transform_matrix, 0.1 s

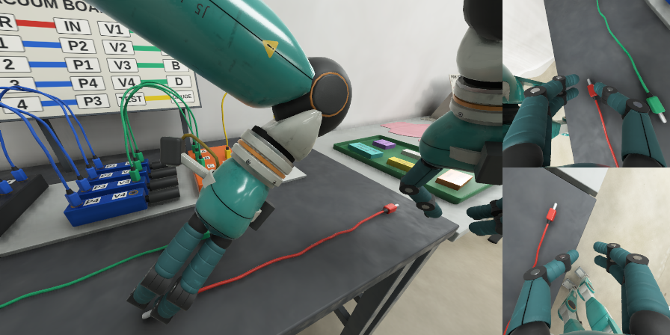R 373 -263 87, 14 -38 -91, -63 -75 22, 22, tips 0 -20 146, 12 19 146, -12 20 146. L 308 93 55, -31 63 -71, 94 7 -34, 21, tips 0 20 145, 12 -18 146, -12 -19 147. Base. Head 0 29. Camera 199 0 248, 88 0 -48, 0 -100 0
right matrix: 0.764 -0.630 0.139 0.373 -0.546 -0.746 -0.383 -0.263 0.344 0.217 -0.914 0.087; gripper: 0.022; thumb: 0.000 -0.020 0.146; index: 0.012 0.019 0.146; middle: -0.012 0.020 0.146
left matrix: 0.163 0.937 -0.309 0.308 0.770 0.075 0.634 0.093 0.617 -0.341 -0.709 0.055; gripper: 0.021; thumb: 0.000 0.020 0.145; index: 0.012 -0.018 0.146; middle: -0.012 -0.019 0.147
base: 0.000 0.000 0.000
head: 0.001 0.500

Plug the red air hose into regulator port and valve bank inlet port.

right matrix: 0.764 -0.630 0.138 0.373 -0.546 -0.746 -0.382 -0.263 0.344 0.217 -0.914 0.087; middle: -0.012 0.019 0.146
left matrix: 0.170 0.938 -0.303 0.309 0.769 0.067 0.636 0.092 0.617 -0.341 -0.709 0.044; gripper: 0.022; index: 0.012 -0.018 0.147
